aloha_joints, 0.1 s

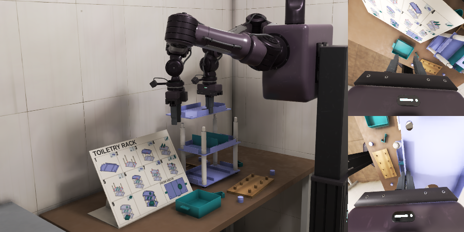R joints 111 14 -113 100 -69 17 -87, 446 -15 339, -1 0 -100, 99 -12 -1, 2. L joints 122 60 -124 119 -77 11 -14, 415 271 351, 0 0 -100, 34 -94 0, 40. Torso joints 874. Base. Camera -526 1471 685, 61 -77 -20, -79 -62 -3
[2.132, 1.039, -2.167, 2.083, -1.346, 0.188, -0.242, 0.36, 1.940, 0.240, -1.976, 1.747, -1.196, 0.304, -1.526, 0.02, 0.874, 0.000, 0.000, 0.000]

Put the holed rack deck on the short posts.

[2.132, 1.037, -2.165, 2.086, -1.345, 0.188, -0.237, 0.36, 1.909, 0.203, -1.995, 1.715, -1.171, 0.275, -1.554, 0.00, 0.874, 0.000, 0.000, 0.000]
